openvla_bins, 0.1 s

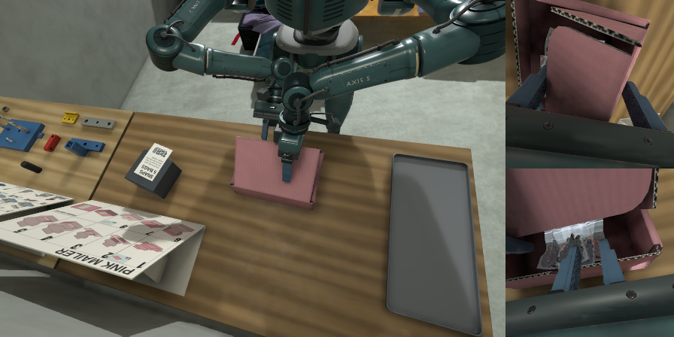R 50 -69 714, -13 97 20, -95 -18 25, 24. L 100 -12 641, 5 68 73, -32 71 -63, 88. Base. Camera 702, -16 -41 -90

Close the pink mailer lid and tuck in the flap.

128 128 128 128 128 128 56 128 128 128 128 128 128 197 128 128 128
